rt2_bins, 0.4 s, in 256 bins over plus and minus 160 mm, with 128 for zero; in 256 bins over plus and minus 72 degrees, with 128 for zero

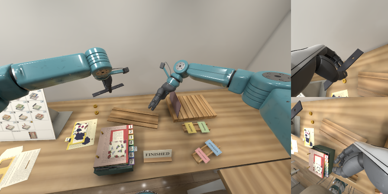R 474 -81 182, -72 66 -20, 37 14 -92, 12, tips 15 33 124, 21 61 125, 4 61 125. L 595 125 212, 4 2 -100, -93 -37 -4, 21, tips 15 -29 124, 21 -66 125, 4 -64 125. Base. Head -7 44. Camera 156 -10 551, 72 -9 -69, -13 -99 0

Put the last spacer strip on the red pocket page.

0 144 98 131 130 94 163 223 128 128 128 128 128 128 128 128 128 106 127 151 128 128 80 240 128 128 128 128 128 128 128 128 128 128 128 128 128 128
